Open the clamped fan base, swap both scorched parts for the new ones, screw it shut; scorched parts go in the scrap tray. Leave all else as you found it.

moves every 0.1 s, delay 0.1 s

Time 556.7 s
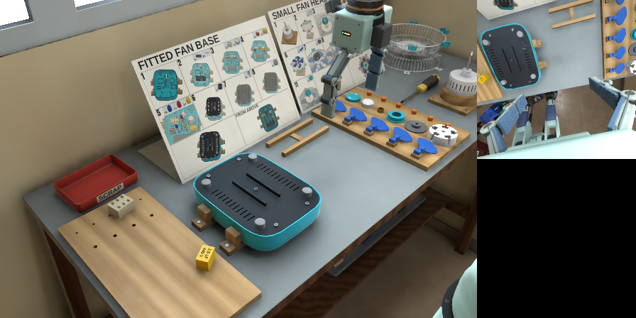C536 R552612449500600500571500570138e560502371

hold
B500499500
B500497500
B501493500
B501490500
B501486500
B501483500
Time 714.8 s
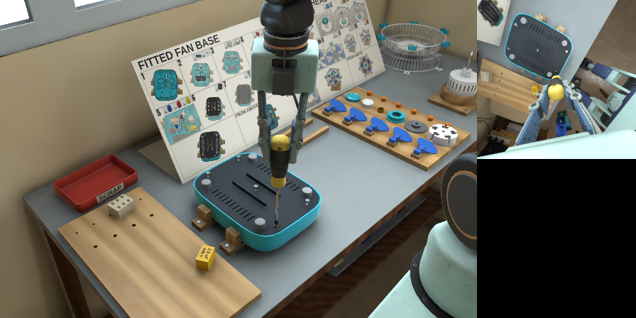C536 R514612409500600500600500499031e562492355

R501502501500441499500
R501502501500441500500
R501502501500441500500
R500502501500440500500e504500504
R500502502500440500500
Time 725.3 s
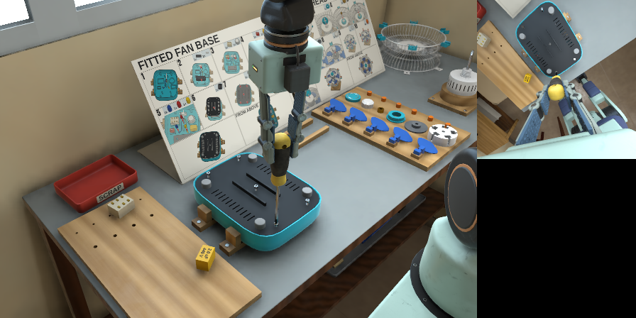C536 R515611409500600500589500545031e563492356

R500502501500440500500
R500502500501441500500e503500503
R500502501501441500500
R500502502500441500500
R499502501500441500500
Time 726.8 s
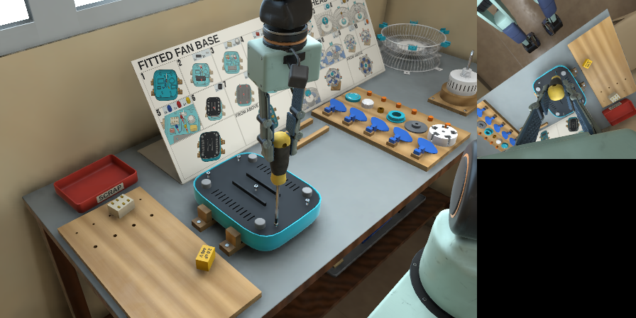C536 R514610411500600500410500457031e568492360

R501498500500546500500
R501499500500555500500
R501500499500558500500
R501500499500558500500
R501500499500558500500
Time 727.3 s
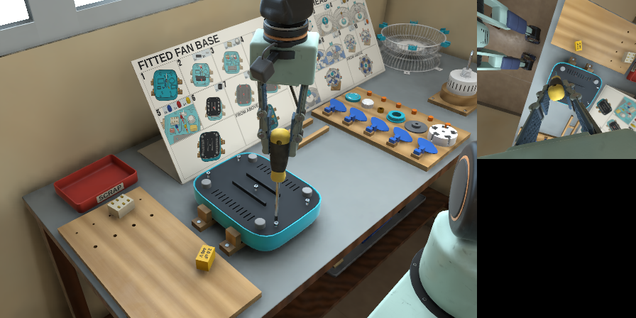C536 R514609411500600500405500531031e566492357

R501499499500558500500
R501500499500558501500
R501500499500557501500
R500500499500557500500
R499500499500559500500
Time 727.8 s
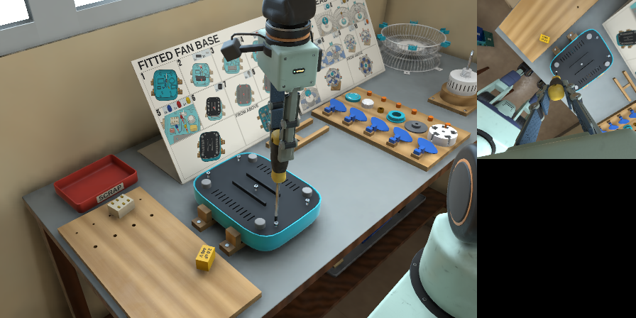C536 R515609410500600500494500600031e564491355

R500500499500558500500
R500499499500559500500
R499499499500557500500
R499500500500558501500
R499500500500558501500
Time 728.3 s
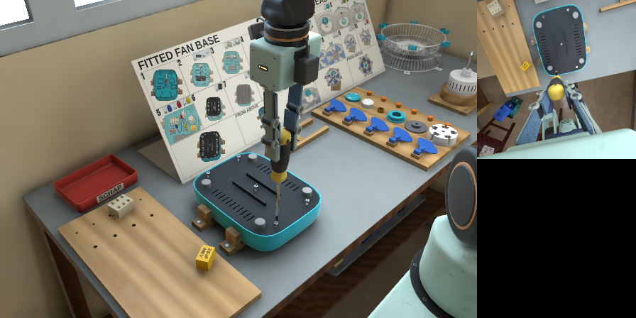C536 R515609410500600500579500561031e564491354

R499500500500557500500
R499500500500559500500
R499500500500558500500
R499500500500558501500
R499501501501558501500
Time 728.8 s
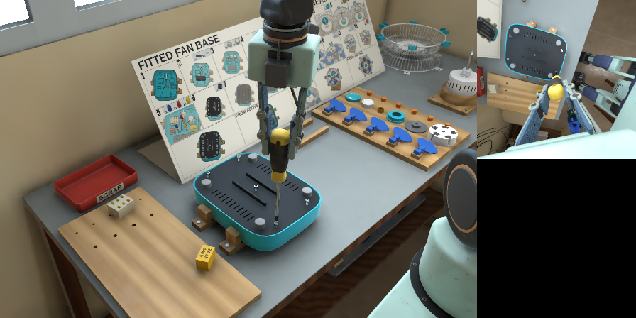C536 R514609410500600500591500459031e563491354

R499502501500554500500
R499504500500534500500e502501507
R500505500e503501507
R501504500500502500500e501501503
hold
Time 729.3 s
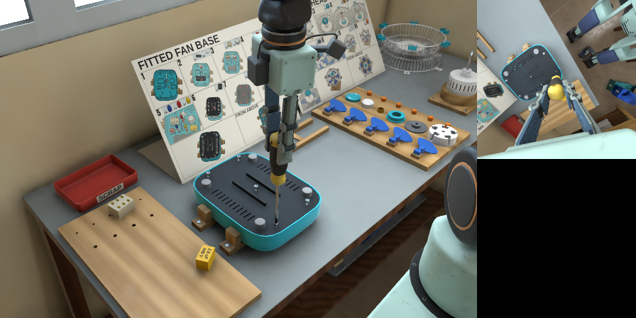C536 R514611410500600500539500408031e564492356

hold
hold
R501501500500476500500
R501501499500452500500
R501502499500441499500
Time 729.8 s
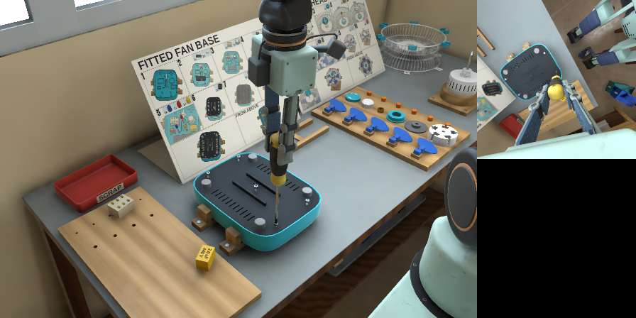C536 R514611410500600500551500414031e564492356

R501502499500441499500
R501502500500440500500
R501501500500441500500
R501502500501442500500
R501502500501441500500
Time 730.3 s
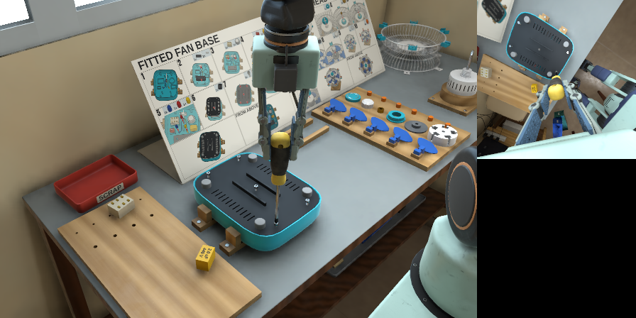C536 R514611410500600500600500504031e564492356

R501502501500441500500e503500504
R500502501500442499500
R500502501500442500500
R500502501501441500500
R500502501500441500500
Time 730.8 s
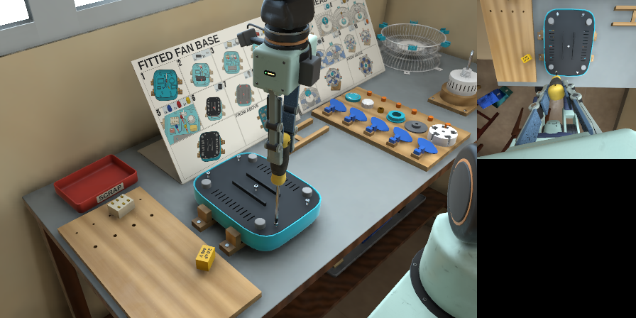C536 R515610410500600500544500590031e565492357

R500502501500440500500
R499502501500441500500e505501504
R499501500500441500500
R499501501500441500500
R499502500500441500500e506500507
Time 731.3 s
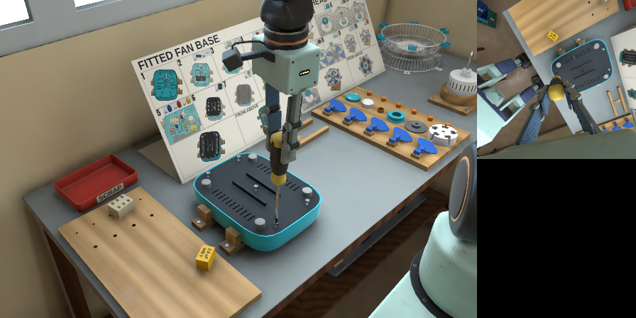C536 R515610410500600500440500580031e566492358

R499502500500441500500
R499501500499442500500
R499501500499441500500
R499500500500445500500e512503511
R500497500500465500500
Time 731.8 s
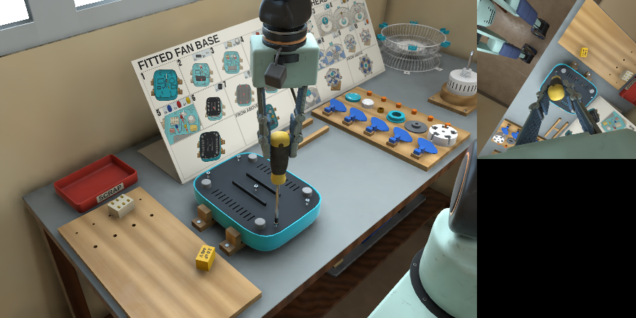C536 R514610411500600500401501485031e570493362

R500494500500492500500
R500495500500522500500
R501498500500545500500
R501499500500556501500
R501499499500559501500
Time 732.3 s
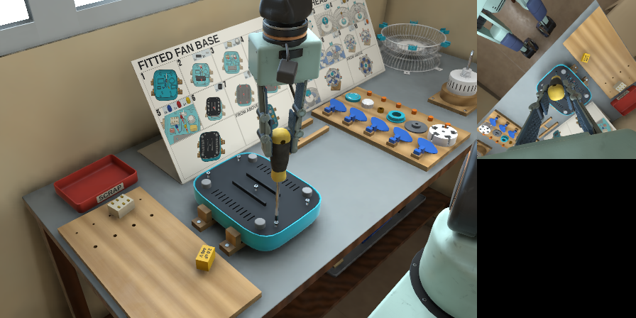C536 R514609411500600500401500488031e569492360

R501500499500558500500
R501500500500558500500
R501500500500559500500
R501500499500558500500
R500500498500557500500
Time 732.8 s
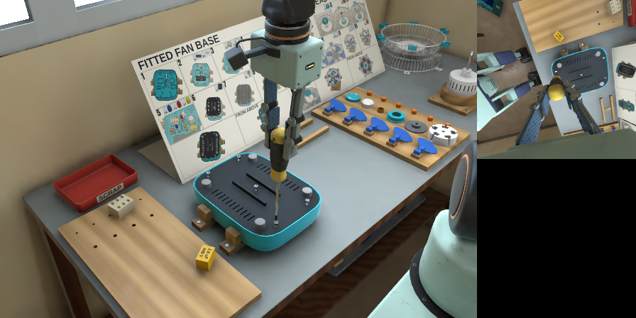C536 R515609410500600500444500583031e566492356

R500500499500558500500
R500500499500558500500
R500499499500558501500
R499499499500557501500
R499500499500558500500
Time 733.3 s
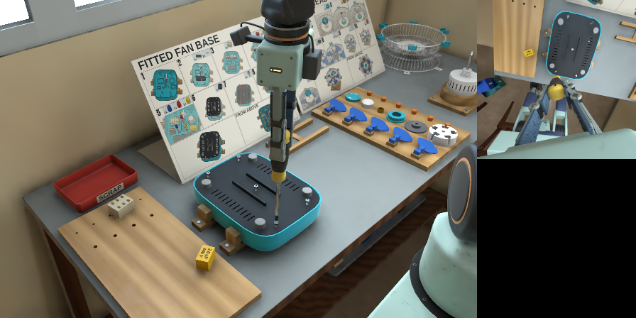C536 R515608410500600500556500583031e564491354

R499500500500558500500
R499500500500558501500
R499500500500558501500
R499500500500558500500
R499500500500558500500
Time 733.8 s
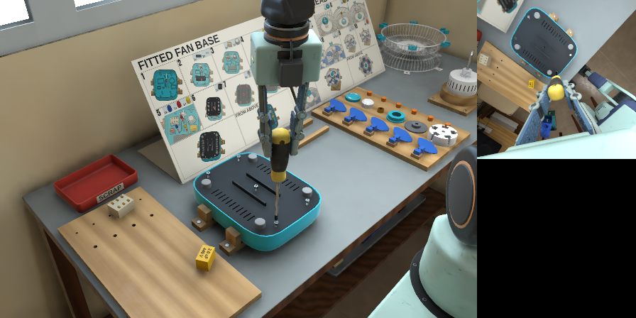C536 R514609410500600500600500490031e564491354

R499500500500559500500
R499500500500559500500
R499502501500555500500e502500504
R500504501501533500500
R501506500501512500500
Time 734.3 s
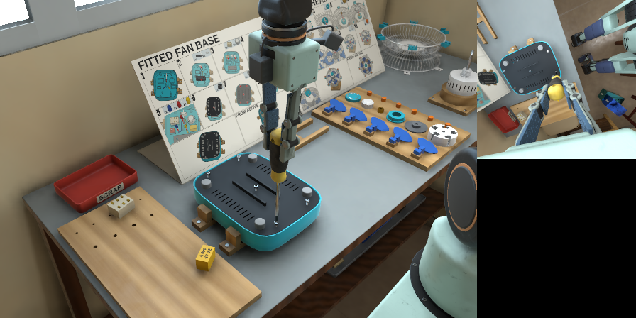C536 R514609410500600500549500413031e564492355

R500504499500502501500
hold
hold
hold
R500501500500476499500
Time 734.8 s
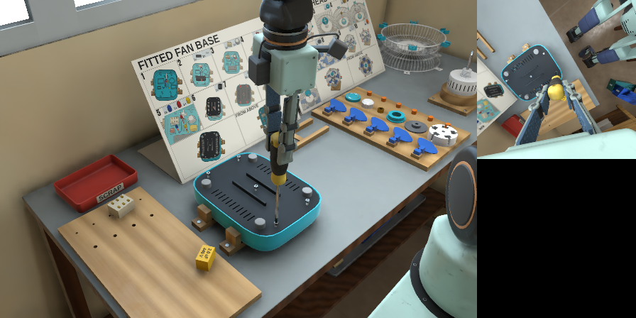C536 R514610410500600500539500408031e564492356

R500502499500452499500
R501502499500442499500
R501502500500440500500
R501502500500440500500
R501502500500440499500e504501504
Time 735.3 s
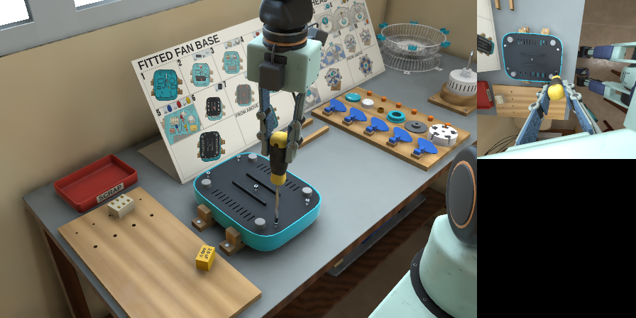C536 R514610409500600500592500461031e564492356

R501502500500442499500
R501502501500442500500
R501502501500441500500
R500502501500441500500
R500502501500441500500
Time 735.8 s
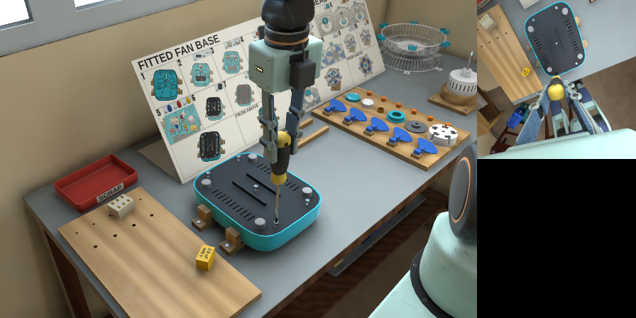C536 R515610410500600500577500564031e565492357

R500502501500440500500e505500504
R500502501500442500500
R500502501500441500500
R499502500500441500500e507501507
R499502500500442500500
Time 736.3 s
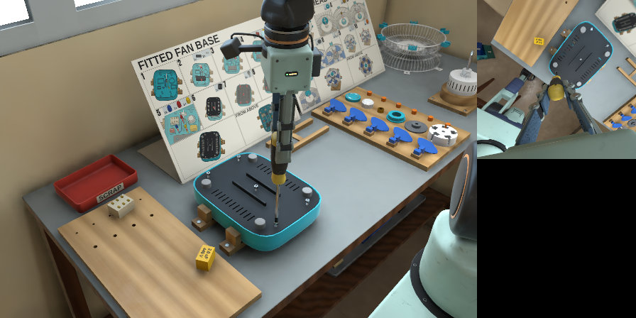C536 R515610410500600500479500598031e567492359

R499502501500441500500
R499502501499441500500e515504516
R499501500499441500500
R500501500499442501500e524508525
R500501500499442501500
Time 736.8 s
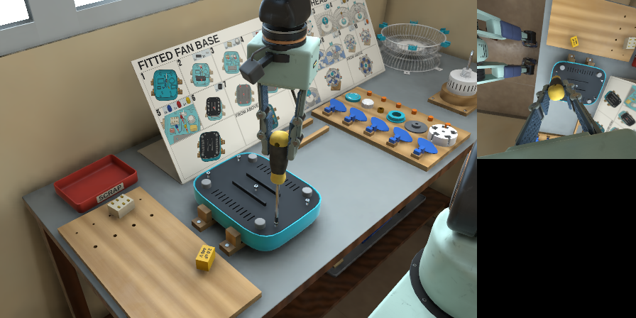C536 R514610410501600500404501527031e573494365

R499500500499444500500
R499497501499464500500
R500494500499491501500
R501494500500523501500
R501498500500546500500
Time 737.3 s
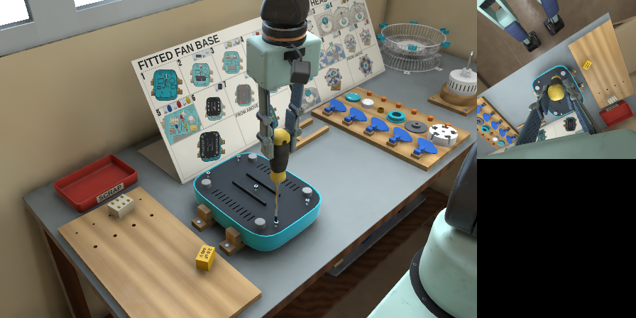C536 R514609410500600500410500457031e584498376

R500500499500556500500
R501500500500558500500
R501499500500558500500
R501499499500557500500
R501500499500558500500
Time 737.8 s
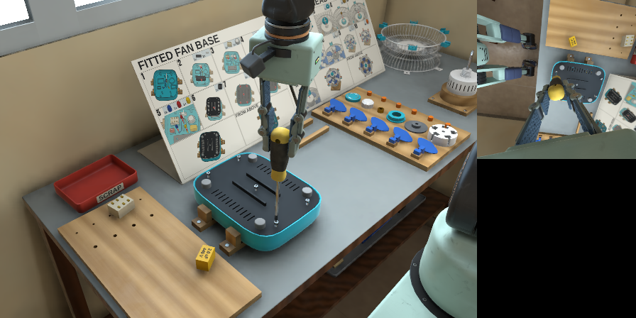C536 R515608410500600500414500551031e572492362

R500500499500557500500
R500500500500559500500
R500500499500559500500
R500500499500557500500
R500500499500558500500
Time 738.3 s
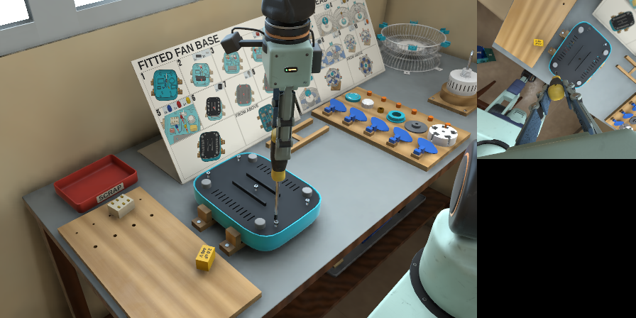C536 R515608410500600500504500600031e566491356

R500500499500557500500
R500500499500559500500
R499499499500558501500
R499499500500557501500
R499500500500558500500
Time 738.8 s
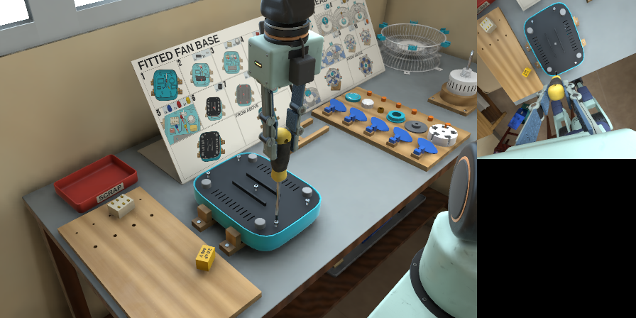C536 R514608409500600500595500532031e565491354

R499500500500558500500
R499500500500558500500
R499500501500558501500
R499501501501558501500
R499502501500555500500
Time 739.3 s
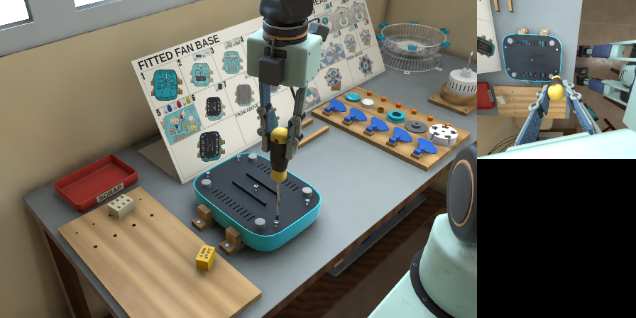C536 R514608410500600500580500440031e564491355

R499504500500535500500e503501507
R500506500500513500500
hold
hold
hold
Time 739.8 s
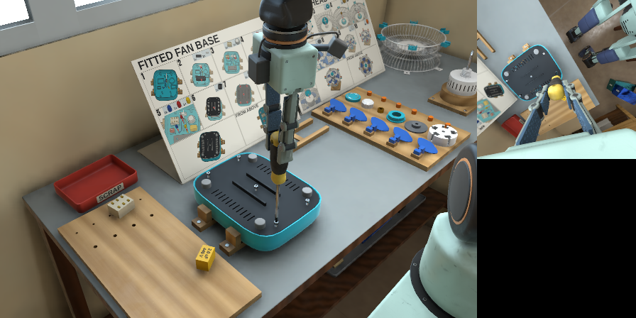C536 R514610410500600500539500408031e565492356

hold
R500502500500476500500
R500502499500452500500
R501502499500443500500
R501502500500442500500
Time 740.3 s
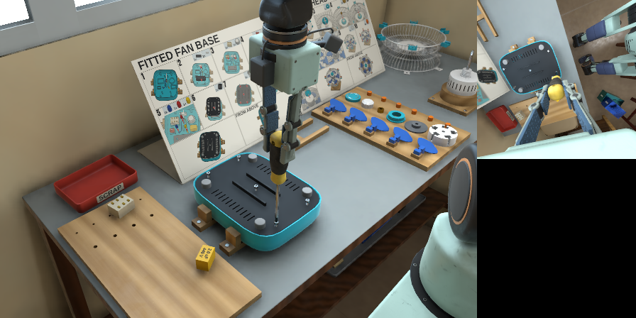C536 R514610410500600500567500426031e565492357

R501502500500442499500
R500502500500442499500
R501502500500443500500e505501504
R501502500500442500500
R501502501500442500500
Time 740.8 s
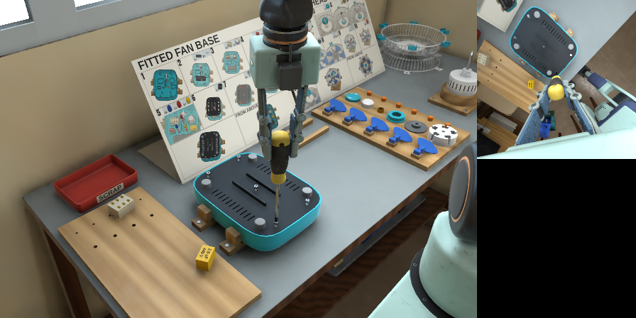C536 R514610409500600500597500523031e566492357

R501502501500441500500
R501502501500442500500e506501506
R500502501500443500500
R500502501500443500500
R500502501500441500500e513503514
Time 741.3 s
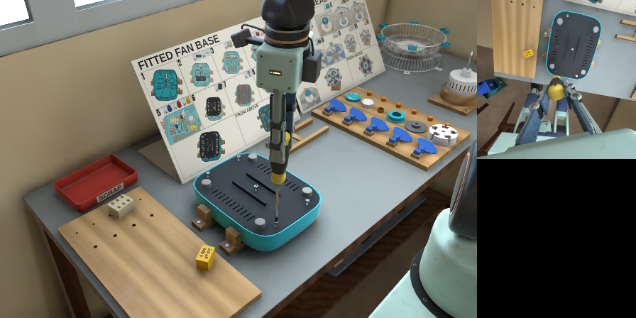C536 R515610410500600500518500598031e570492361

R500502501500441500500
R500502501500442500500e522507524
R500502501500441500500
R500501501500446500500
R499499501500466501500
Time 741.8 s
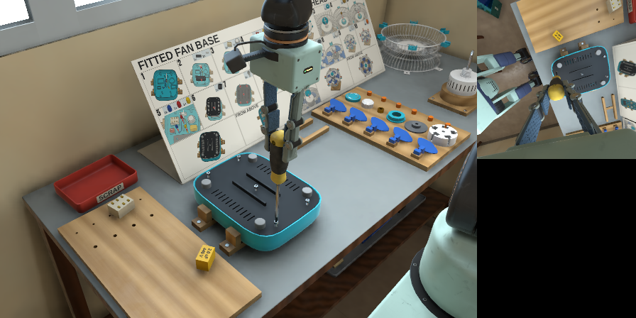C536 R515610410501600500429500571031e578495370

R499497501500488501500
R499497500500497500500
R499498499
R501499500
hold
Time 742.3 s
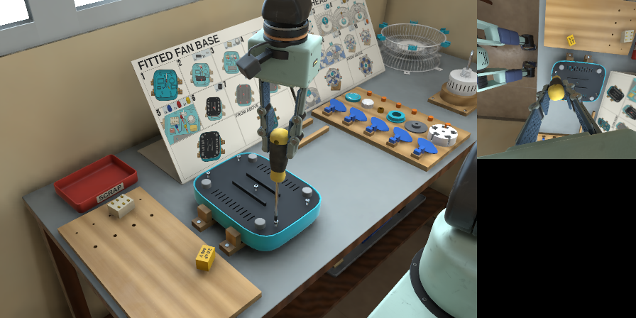C536 R514609410500600500411500546031e583497374

R500500501
R499500501
hold
R500500499
hold
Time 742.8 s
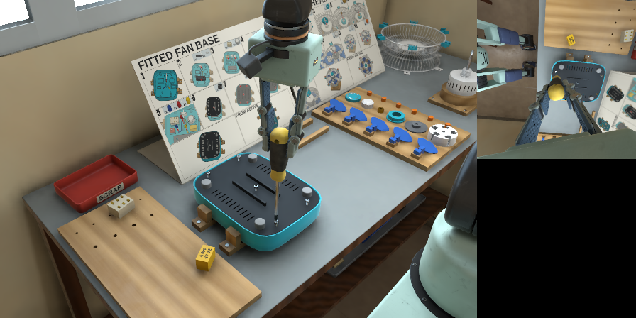C536 R515609411500600500411500546031e583497374

hold
hold
R500498500
R499495500500502500500
R496493499499508501500
R491493498498517501500
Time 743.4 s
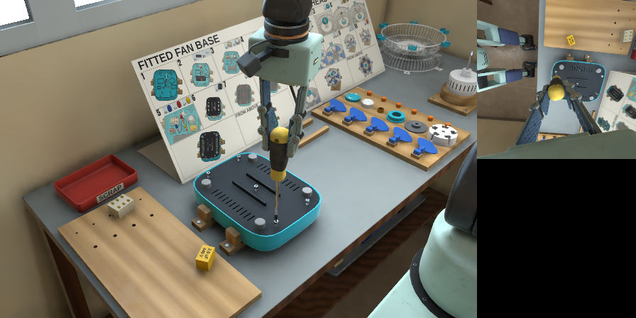C536 R514608410500600500412500548031e582497373

R483497496496530503500
R475501495496542504500
R472503495496548506500
R470502494497551507500
R470502494499551507500
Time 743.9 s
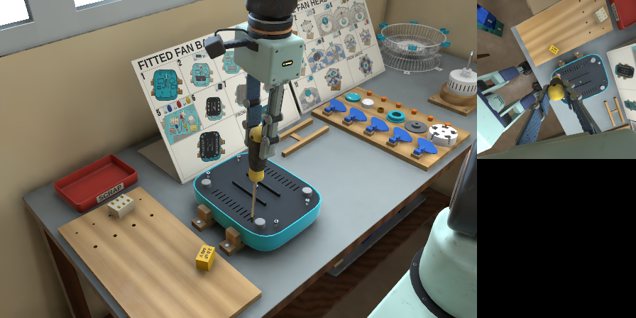C536 R504607409492600496455500589031e574495370

R470503495500551507500
R472503495501549508500
R474502496502546507500
R476501496502542506500
R477501496503539505500
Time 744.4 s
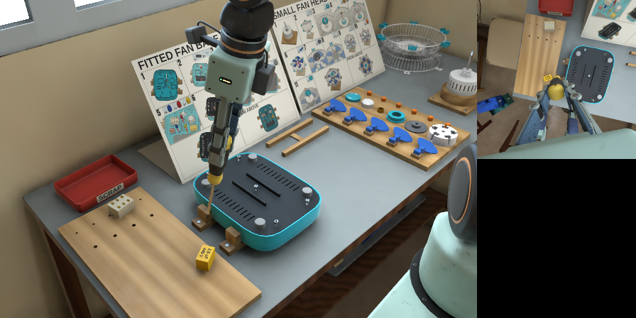C536 R488608406482598512551499586031e563492359

R479502497503538505500
R479502496504537504500
R480502496504536503500
R479501496504537503500
R478501496505539503500e467513520
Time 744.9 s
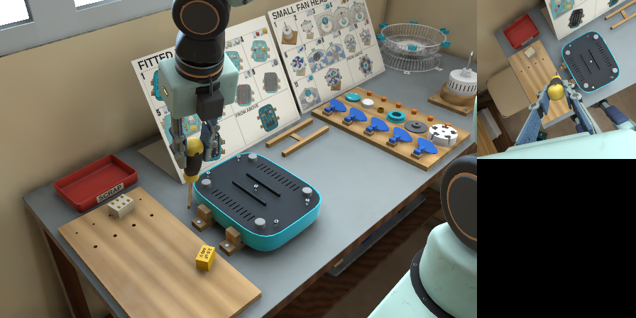C536 R476610404491595529594499534031e552495365

R476502496506543502500
R474503495506547501500
R472503494507550500500
R474510494507548498500
R478519495505542498500
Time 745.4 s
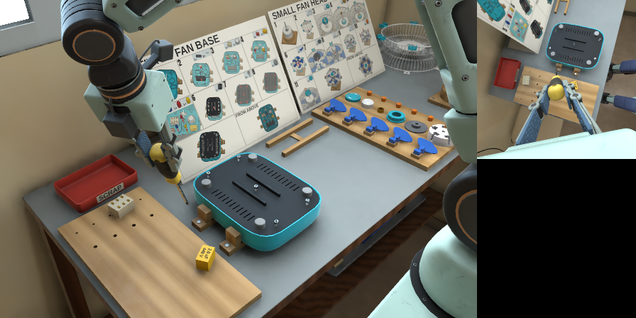C536 R464611402517591537592499460031e530505373

R486529497503528499500e461535510
R494536498502512500500e477525509
R494537495499502503500
R488534488495500506500
R482531484492500508500
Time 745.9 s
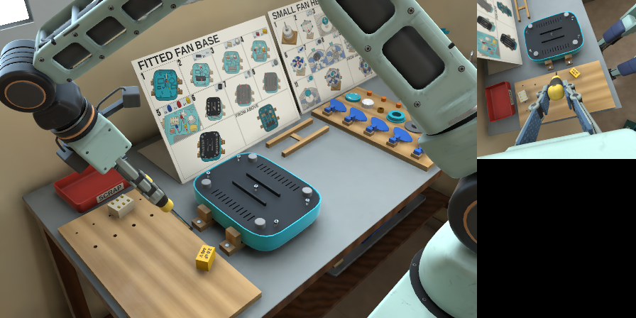C536 R457626400534589530567500425031e510522378

R479532480490500510500
R479535481489500512500
R481535483489500513500e502510518
R485536486489499512500
R488535489489499511500
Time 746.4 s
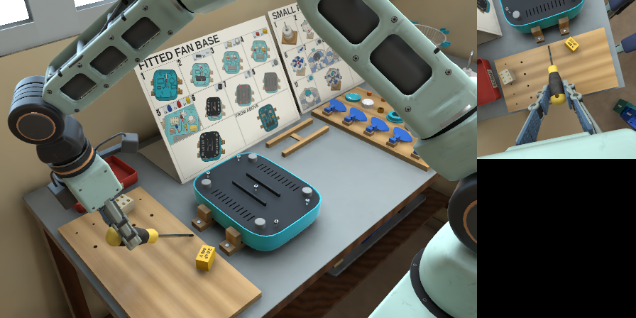C536 R447644391518597516566500425032e508528382

R492529493491500509500
R495523496493500508500
R497519497494500507500
R498519498495500506500
R499513499496500504500
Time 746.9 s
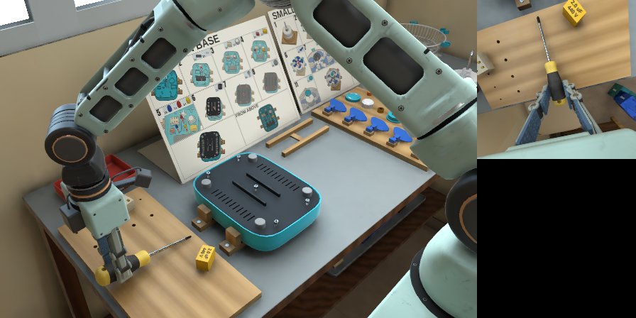C536 R443658387503600503567500426032e508533389

R499506499
hold
hold
R499502499499500501512
hold
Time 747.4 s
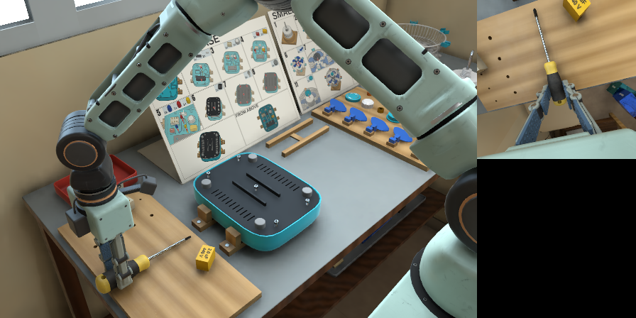C536 R442661387501600501567500426031e509534391

hold
hold
hold
hold
R500488500
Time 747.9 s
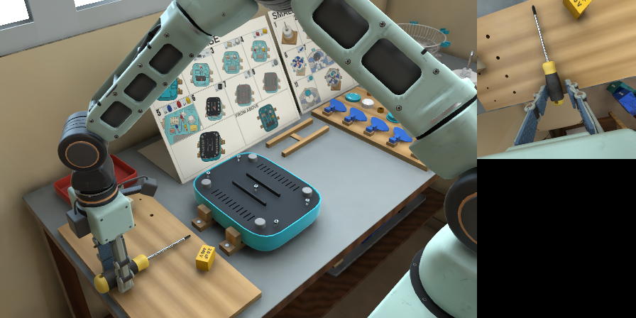C536 R442662387500600500567500426043e509535392

R502475501e511487500
R507462506500495500500e520480503
R516458513500488499503e528476506
R531469526500478499500e536478514
R544486536500469500504e543485522
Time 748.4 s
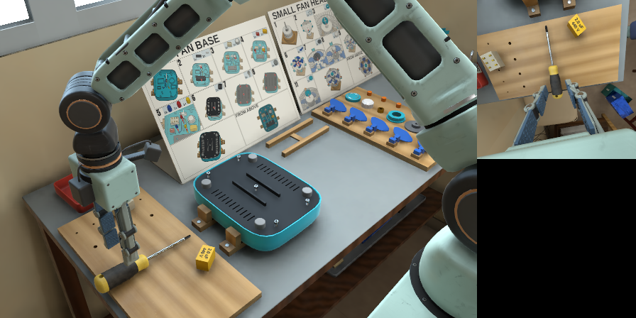C536 R447646391500600500576500434046e517526392

R551497542500464500500e546491526
R553499543500462499500e548494525
R553499543500462499500e548497523
R553500543500462499505e549499520
R551500542501463499500e548502518
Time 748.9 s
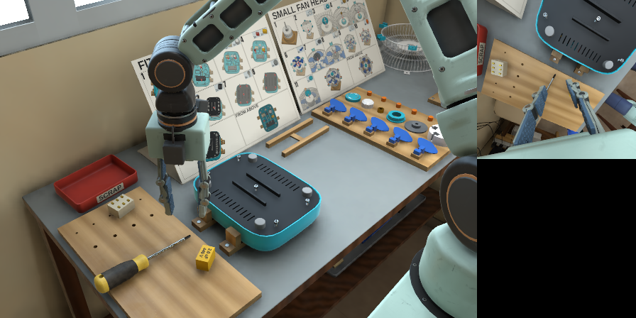C536 R475643413499600500600501496050e543521404

R552500542501462499500e550504516
R550499540500464499500e547506513
R546499538500467499503e543508510
R536500529500474499500e533507507
R523500518501483499500e520505503
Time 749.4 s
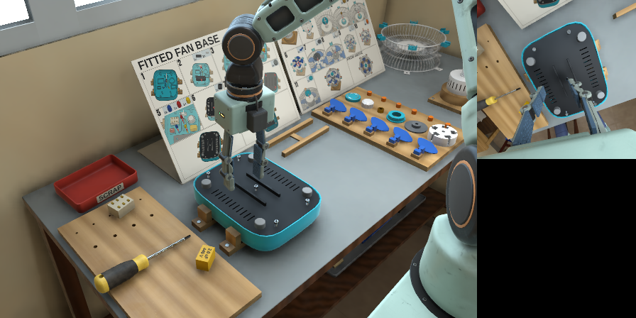C536 R502643434499600500582501557057e569523412

R511500509501491499500
hold
hold
hold
R500500500
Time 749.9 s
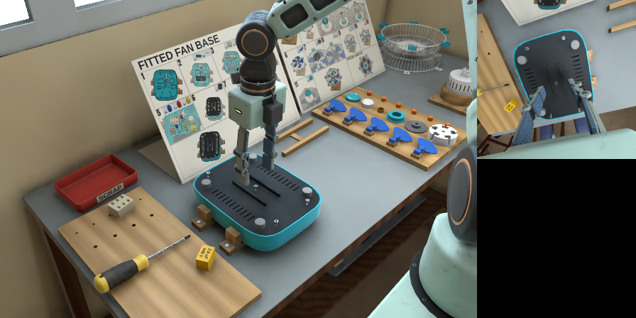C536 R506643437500600500574500567057e575524413

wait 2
R500509499
R501518498
R501520499
R500517500
R500511499
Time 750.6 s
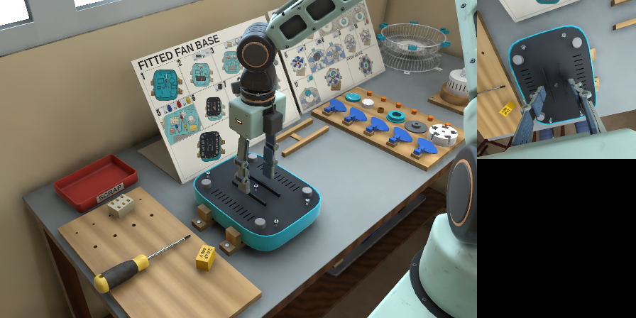C536 R506650437500600500575500567057e572527415

R500506500
hold
hold
R500500500500500500479
hold
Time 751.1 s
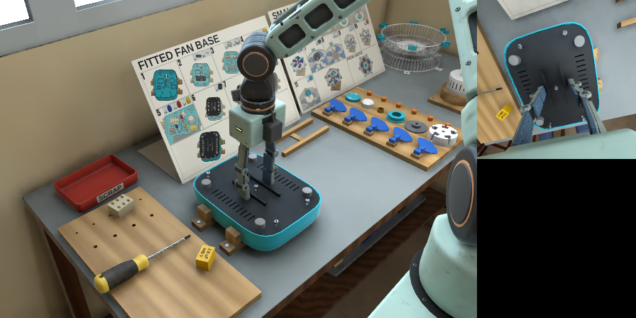C536 R506652436500600500575500567057e572528416

hold
hold
hold
hold
hold
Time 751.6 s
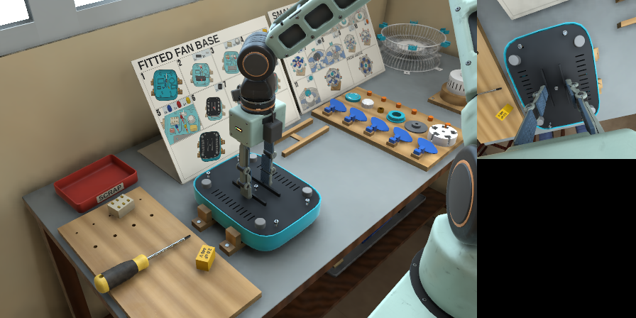C536 R506652436500600500575500567045e572528416

hold
R500498500
R500496500
R500493500
R500493500
R500495500
R500497500
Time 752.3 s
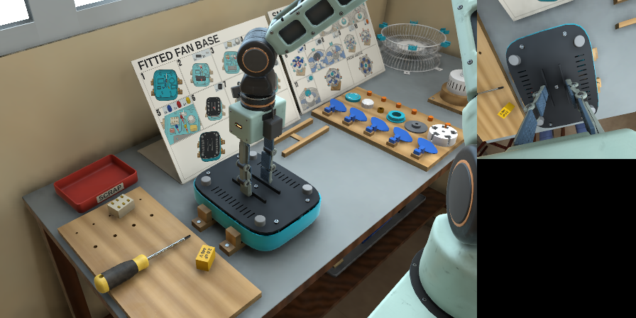C536 R506650436500600500575500567045e572527415

hold
hold
hold
R500493500
R501486500e507496496
